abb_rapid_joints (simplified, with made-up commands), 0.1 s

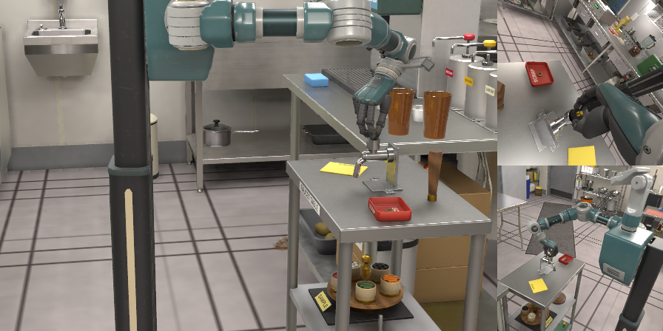R joints 92 6 -111 68 -69 108 18, 507 -14 146, -1 -1 -100, -75 -66 1, 18, tips 14 30 124, 24 63 125, 6 63 125, -10 41 57, -21 41 52. Torso joints 780. Base. Camera 115 -1923 652, 4 95 -30, 100 -4 1
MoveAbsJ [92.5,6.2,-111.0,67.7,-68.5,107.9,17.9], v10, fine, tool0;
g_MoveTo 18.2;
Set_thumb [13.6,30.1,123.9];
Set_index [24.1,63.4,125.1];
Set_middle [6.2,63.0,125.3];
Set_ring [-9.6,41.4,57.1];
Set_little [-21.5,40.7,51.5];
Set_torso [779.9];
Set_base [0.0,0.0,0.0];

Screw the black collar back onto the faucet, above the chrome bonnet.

MoveAbsJ [90.5,10.5,-108.5,63.8,-58.0,102.7,39.2], v200, fine, tool0;
g_MoveTo 3.4;
Set_thumb [15.8,43.4,120.1];
Set_index [23.3,58.6,123.8];
Set_middle [5.7,56.9,123.0];
Set_ring [-10.6,42.3,56.2];
Set_little [-21.4,41.5,50.7];
Set_torso [783.2];
Set_base [-0.1,0.0,0.0];
